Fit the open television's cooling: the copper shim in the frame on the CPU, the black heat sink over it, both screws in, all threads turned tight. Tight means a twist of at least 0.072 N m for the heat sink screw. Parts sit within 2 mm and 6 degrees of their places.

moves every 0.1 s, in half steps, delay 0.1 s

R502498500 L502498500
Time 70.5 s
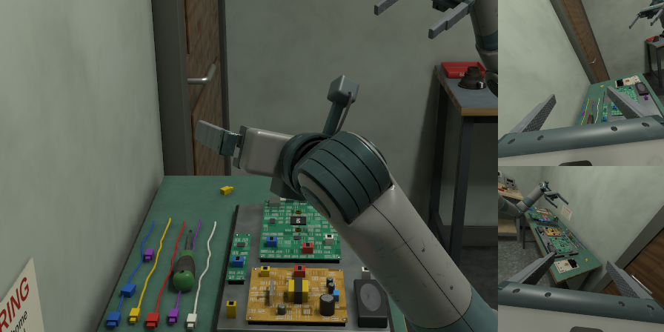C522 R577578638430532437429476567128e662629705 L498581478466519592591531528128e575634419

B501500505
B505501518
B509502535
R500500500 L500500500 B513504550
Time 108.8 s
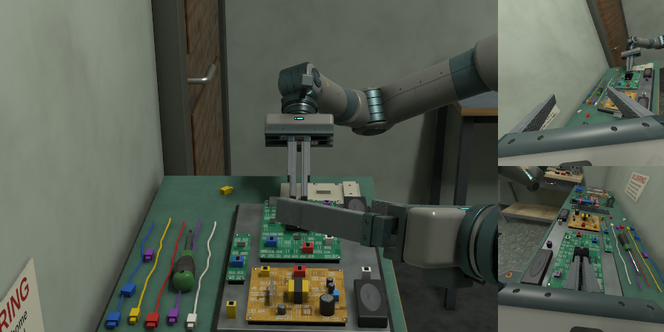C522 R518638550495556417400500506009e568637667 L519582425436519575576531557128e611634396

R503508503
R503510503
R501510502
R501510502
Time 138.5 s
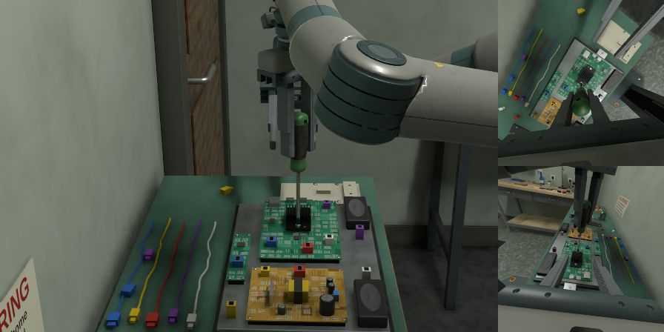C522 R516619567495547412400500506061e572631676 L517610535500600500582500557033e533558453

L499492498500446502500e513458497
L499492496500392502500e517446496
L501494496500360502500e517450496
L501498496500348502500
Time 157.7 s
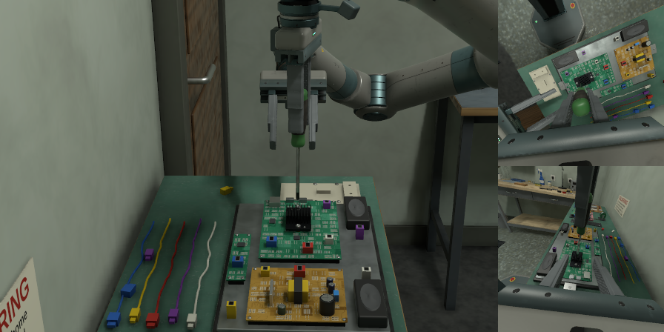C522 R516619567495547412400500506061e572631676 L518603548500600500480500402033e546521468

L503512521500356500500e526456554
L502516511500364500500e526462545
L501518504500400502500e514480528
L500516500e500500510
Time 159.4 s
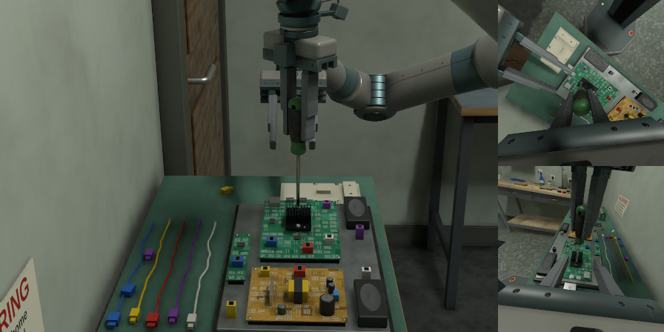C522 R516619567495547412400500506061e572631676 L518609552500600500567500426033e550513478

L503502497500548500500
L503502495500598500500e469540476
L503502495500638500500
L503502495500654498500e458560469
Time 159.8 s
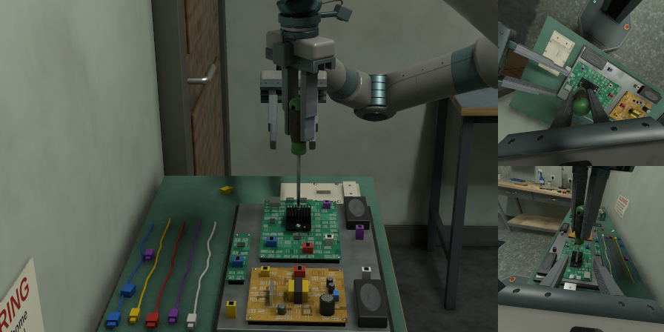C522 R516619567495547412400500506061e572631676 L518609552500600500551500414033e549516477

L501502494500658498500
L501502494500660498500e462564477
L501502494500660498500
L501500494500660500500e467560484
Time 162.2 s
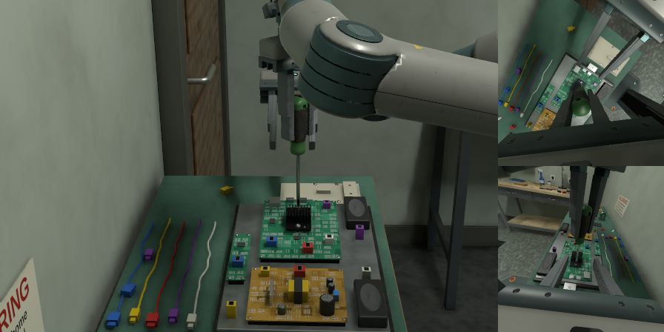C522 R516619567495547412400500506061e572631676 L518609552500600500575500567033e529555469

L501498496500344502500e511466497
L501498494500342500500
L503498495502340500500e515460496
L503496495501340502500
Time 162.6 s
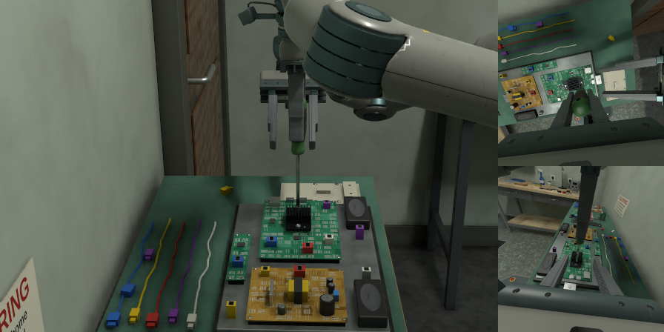C522 R516619567495547412400500506061e572631676 L517609552500600499501501600033e531549469

L505496497500340502500e518456500
L505496497500340502500
L505498497500340500500e517456504
L505498497500340500500
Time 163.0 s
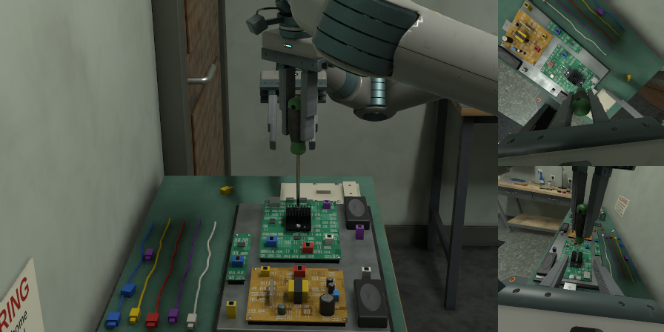C522 R516619567495547412400500506061e572631676 L518608551500600500423500564033e534542468

L504498499502340500500e521454507
L504496499500340502500
L504498499500340502500e525450514
L504496501500340502500
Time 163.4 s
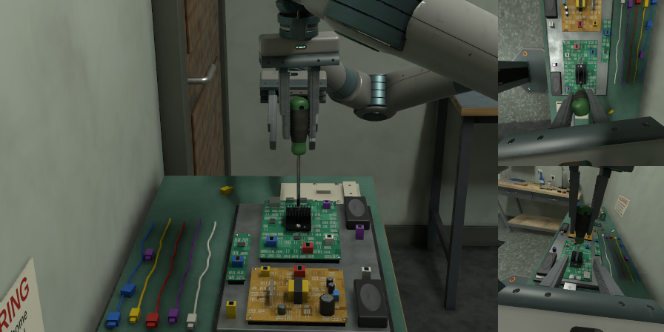C522 R516619567495547412400500506061e572631676 L518609551500600500402500481033e537535469

L504498501502340500500e528448519
L504496501502340500500
L502496500502340500500e531446524
L502496500500340502500
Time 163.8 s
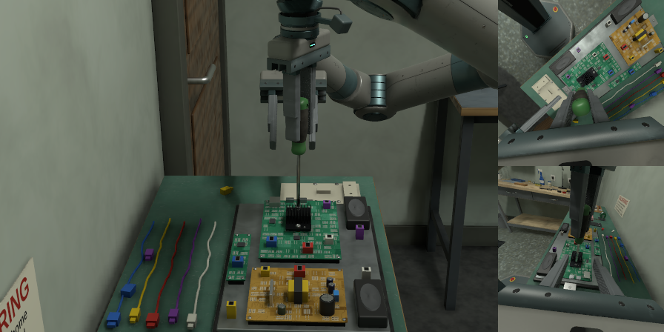C522 R516619567495547412400500506061e572631676 L518609551500600500453500412033e542526471

L502498500500340502500e535444535
L502498500500340502500
L502502500500374500500
L502506500500424500500e515478522
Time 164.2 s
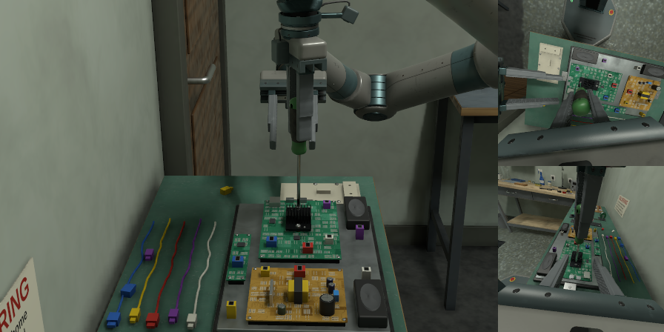C522 R516619567495547412400500506061e572631676 L518609552500600499539499408033e548517476

L500506498500466500500
hold
L503502497
hold
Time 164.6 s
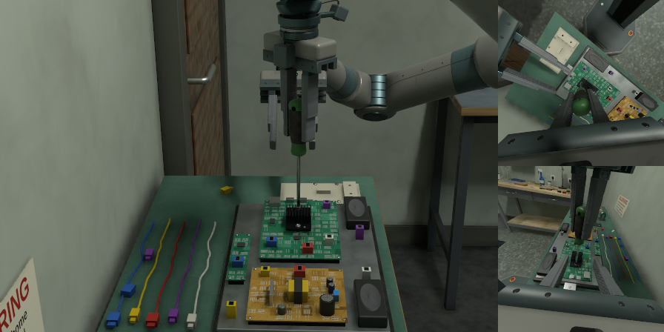C522 R516619567495547412400500506061e572631676 L518609552500600500567500426033e550513478

hold
hold
L503500497500550500500
L503500495500600500500e469542476
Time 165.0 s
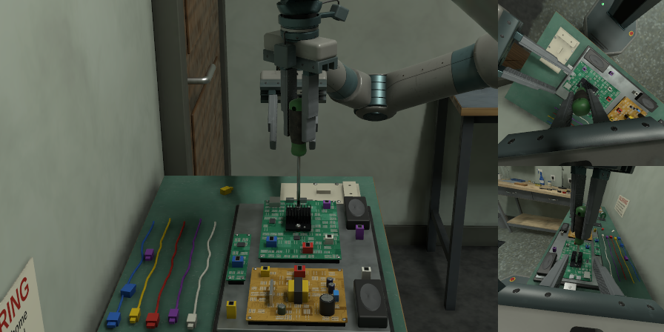C522 R516619567495547412400500506061e572631676 L518609552500600500568500426033e551513479

L503500495500640500500
L501500494500654498500e458562469
L501502494500658498500
L501502494499660498500e461564476
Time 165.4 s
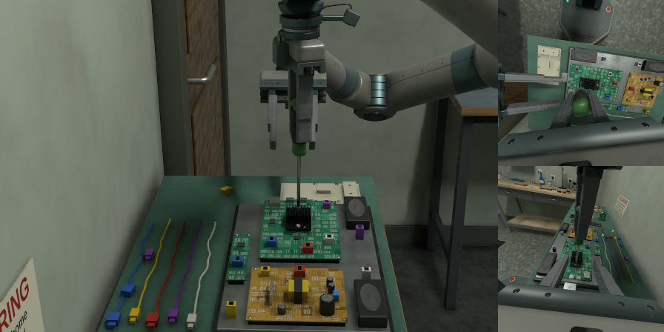C522 R516619567495547412400500506061e572631676 L519609552500600500512500401033e546520474

L501502494500660500500
L501502494500662500500e465560483
L499502494500660498500
L499502496499660498500e469558491
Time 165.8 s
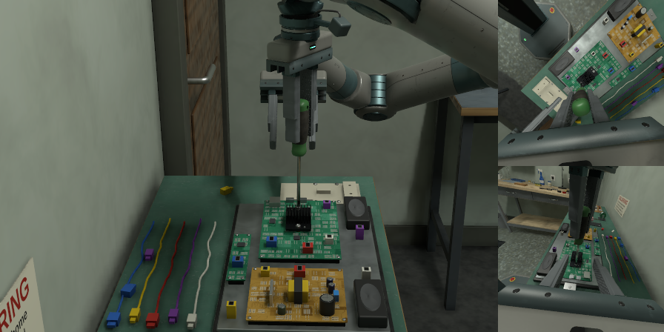C522 R516619567495547412400500506061e572631676 L518609552500600500431500428033e540529470

L499502496498660500500
L500502498498660500500e474554496
L500502498500662500500
L499502498500662498500e478550499
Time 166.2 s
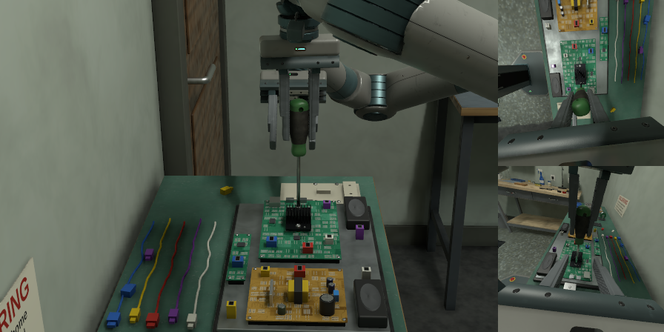C522 R516619567495547412400500506061e572631676 L518610551500600500400500509033e536538468

L499502498500660498500
L500502498499660498500
L502502499498660500500e483546504
L502502500498660500500
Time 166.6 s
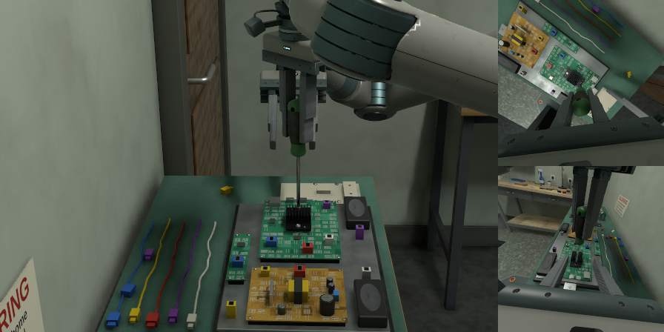C522 R516619567495547412400500506061e572631676 L518610551500600500444500583033e533545468

L502502499498658500500e484542506
L502502499499656498500
L502502499499654498500e486538507
L502502499499650498500
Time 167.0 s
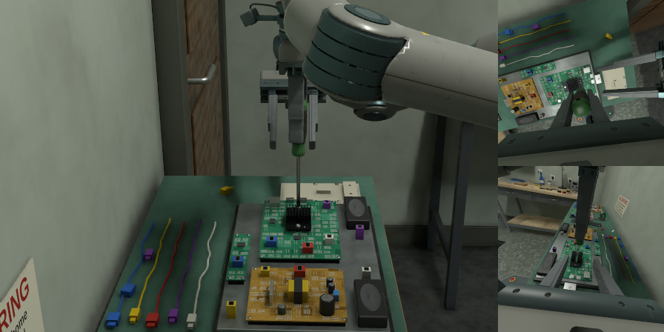C522 R516619567495547412400500506061e572631676 L518610552500600500528500596033e530552468

L502498499498616500500
L503492497498566500500
L503492497500490500500e501494502
L501492494500422500500e506478499
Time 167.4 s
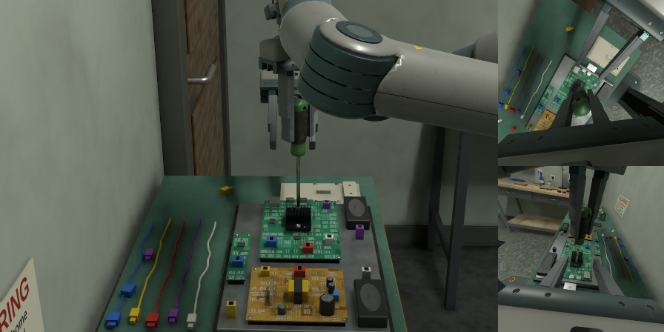C522 R516619567495547412400500506061e572631676 L518610552500600500582500557033e529556469

L501494496500374502500e511466498
L501494496500352502500
L501496496500344502500e513464497
L501498494500342500500
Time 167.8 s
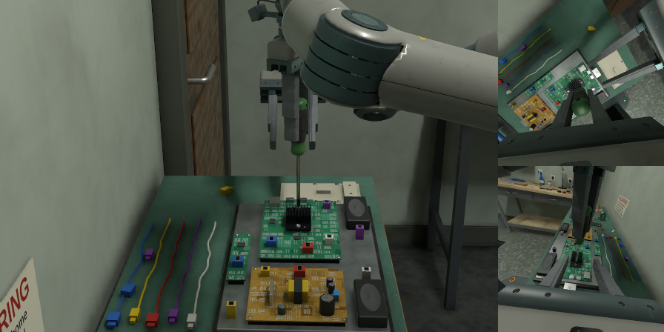C522 R516619567495547412400500506061e572631676 L518609552500600500542500591033e530552469

L503498495500340500500e515460497
L503498495500340500500
L505496497500340502500
L505498497500340502500e518458502
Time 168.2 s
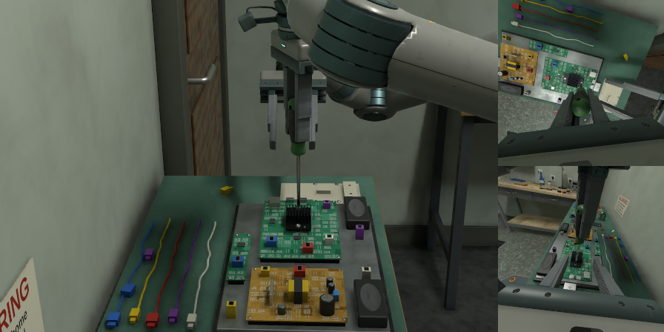C522 R516619567495547412400500506061e572631676 L518609551500600500456500590033e533546468

L505498497500340502500
L504498499500340502500e521452505
L504496499500340500500
L504496499500340500500e522450511
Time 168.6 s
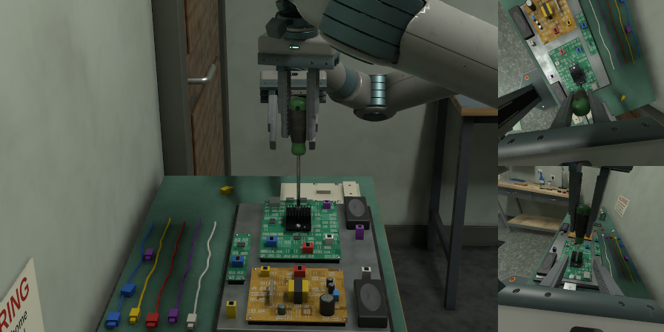C522 R516619567495547412400500506061e572631676 L518609551500600500403500523033e536539468

L504498499500340500500
L504498499500340502500e527448517
L504498501500340502500
L504496501500340502500e532446522
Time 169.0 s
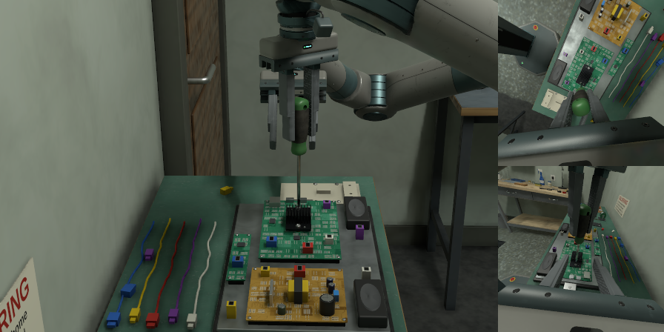C522 R516619567495547412400500506061e572631676 L518609551501600500421500439033e540530470

L504496501500340502500
L502496500500340502500e534444529
L501498502500340502500
L500498502501342502500e539444536
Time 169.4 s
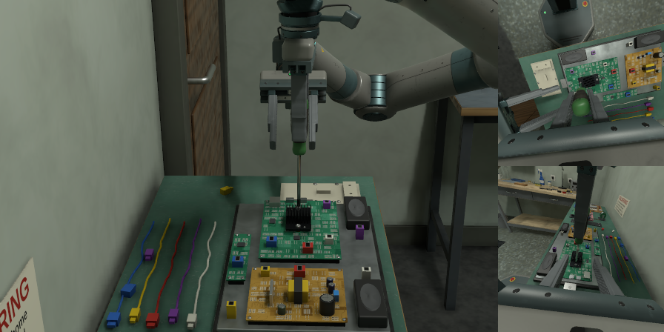C522 R516619567495547412400500506061e572631676 L519609552500600499498499400033e545521474

L500502500501378502500
L500506498
L502506499500470500500
L503504497500490500500
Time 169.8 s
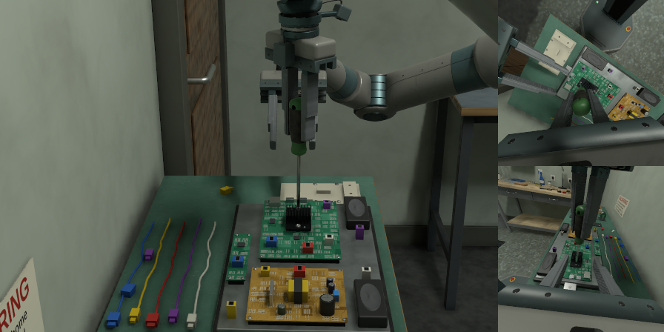C522 R516619567495547412400500506061e572631676 L518609552500600500564500423033e550514478

hold
hold
hold
L503502497498550500500
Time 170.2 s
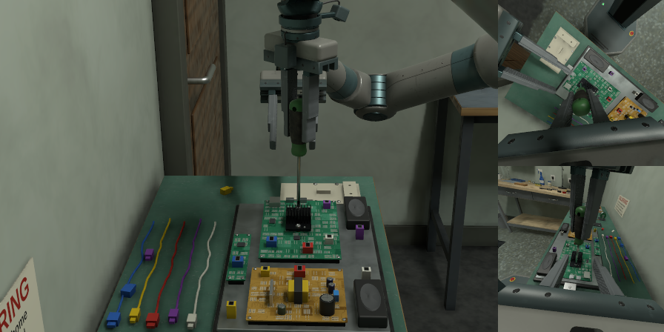C522 R516619567495547412400500506061e572631676 L518610552500600500568500426033e551513478

L501502496498600500500e468542480
L501502494499640498500
L501502494500654498500e456562469
L502502492500660498500
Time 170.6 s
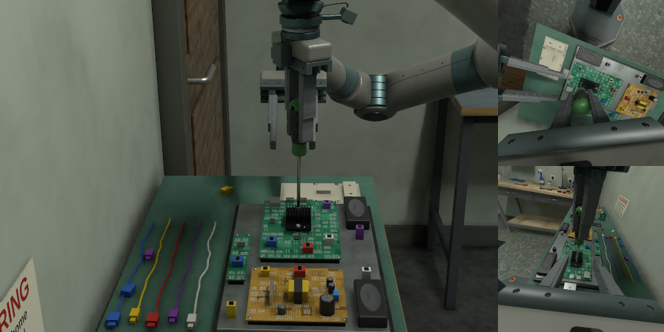C522 R516619567495547412400500506061e572631676 L519610552500600499533500406033e547518476

L501502494500662498500e461562474
L501502494500662500500
L499502494498662500500e467562484
L499502494498662500500
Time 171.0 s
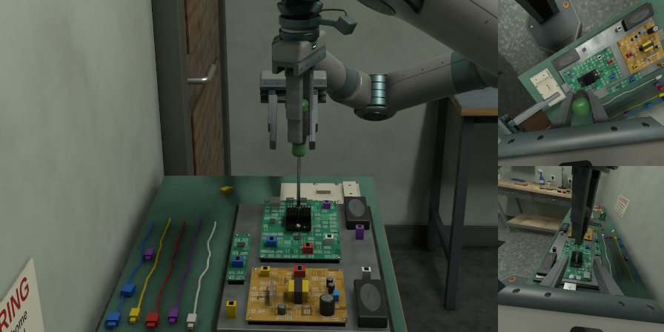C522 R516619567495547412400500506061e572631676 L518610552500600500448500414033e541527471

L499502496499662498500e470560489
L499502496500662498500
L499502496500662498500e475552494
L499502498500662500500
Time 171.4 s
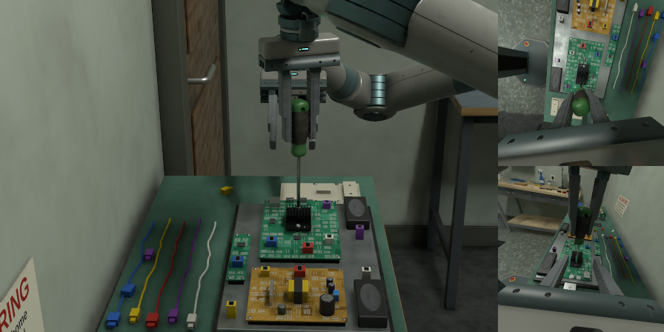C522 R516619567495547412400500506061e572631676 L518610551500600500401500486033e537536469

L500502498500660500500
L500502498498660500500e479548501
L500502498499660498500
L500502498499662498500e481548504
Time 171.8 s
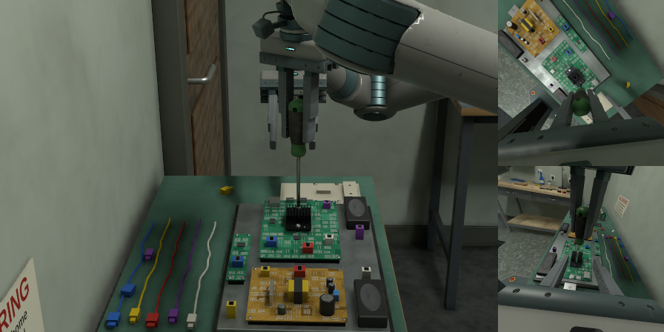C522 R516619567495547412400500506061e572631676 L518610551500600500427500568033e533543468

L500502498499662498500
L502502499499660498500e485542504
L502502499499656498500
L502502499498654500500
